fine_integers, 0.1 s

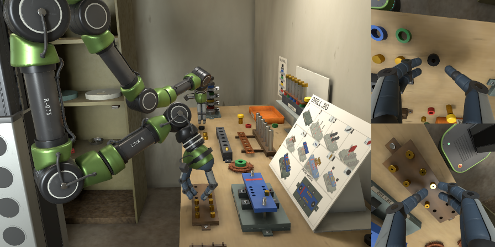R 416 -89 44, -4 3 -100, -86 50 5, 19, tips 0 -19 145, 12 18 147, -12 18 147. L 485 655 58, 1 0 -100, 4 100 0, 45, tips 0 32 145, 12 -31 147, -12 -31 147. Base. Camera 372 -987 531, 2 96 -29, 100 -3 -4
41597,-8913,4419,15539,-27038,-655,1918,0,-1863,14529,1151,1776,14677,-1152,1755,14660,48464,65523,5782,565,31344,-21,4547,0,3202,14531,1151,-3060,14664,-1151,-3051,14658,0,0,0

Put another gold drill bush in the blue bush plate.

41435,-8904,3076,15539,-27045,-691,1902,0,-1870,14526,1151,1787,14673,-1152,1766,14655,48491,65536,5767,564,31345,-23,4600,0,3230,14535,1151,-3036,14660,-1152,-3032,14633,10,-12,-3
